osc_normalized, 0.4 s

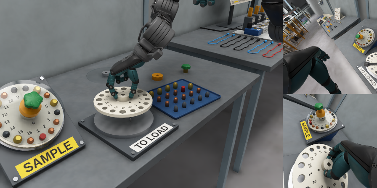R 535 -159 119, 2 0 -100, 64 -76 1, 31, tips 15 23 124, 24 69 125, 6 68 125, -10 42 56. L 499 94 436, 0 0 -100, -100 0 0, 96, tips 15 12 123, 21 -106 124, 4 -106 125, -13 -107 122. Base. Camera 1038 378 507, -65 -60 -47, -68 73 1

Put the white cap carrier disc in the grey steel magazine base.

[-0.002, 0.001, -0.061, 0.000, 0.000, 0.000, 0.66, 0.000, 0.000, 0.000, 0.000, 0.000, 0.000, 0.000, 0.000, 0.000, 0.000, 0.000, 0.000, 0.000, 0.000, 0.000, 0.000, 0.000, 0.000, -1.00, 0.000, 0.000, 0.000, 0.000, 0.000, 0.000, 0.000, 0.000, 0.000, 0.000, 0.000, 0.000, 0.000, 0.000, 0.000]
